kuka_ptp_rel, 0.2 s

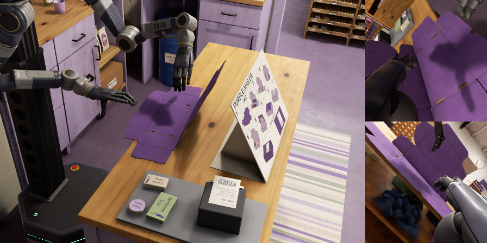R joints -19 -28 -26 103 -88 -43 77, 354 -50 895, 56 -11 -82, 82 17 54, 96, tips 14 -36 106, 21 129 107, 4 130 108, -12 131 105, -31 125 84. L joints 12 41 -16 73 47 -94 -75, 558 117 993, 17 0 -99, -9 100 -1, 96, tips 15 36 106, 21 -130 107, 4 -130 108, -13 -131 104, -30 -124 85. Torso joints 688. Base. Camera 983 -1215 1810, -24 77 -59, 94 33 4

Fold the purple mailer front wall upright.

R: PTP_REL {A1 -3.53, A2 2.89, A3 -0.62, A4 -13.29, A5 -15.29, A6 -8.77, A7 19.49}
L: PTP_REL {A1 -5.99, A2 2.02, A3 -1.16, A4 -6.64, A5 -0.65, A6 5.43, A7 2.51}
